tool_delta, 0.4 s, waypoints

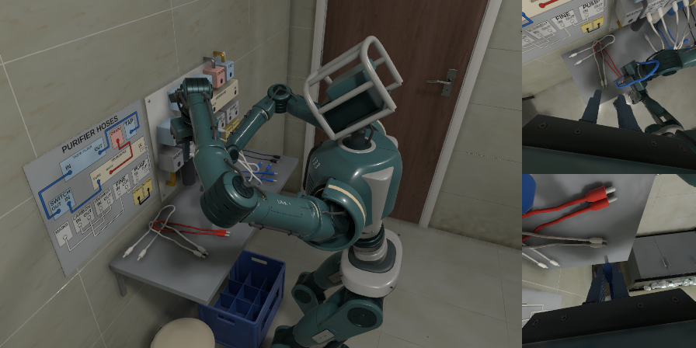R -145 804 949, -20 75 -63, 96 4 -26, 13. L -177 536 898, -16 95 27, 86 0 51, 28. Base. Camera 1763, 1 56 83, 100 -1 0

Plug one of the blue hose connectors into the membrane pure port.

R500500500500500500487 L479480548508473456500
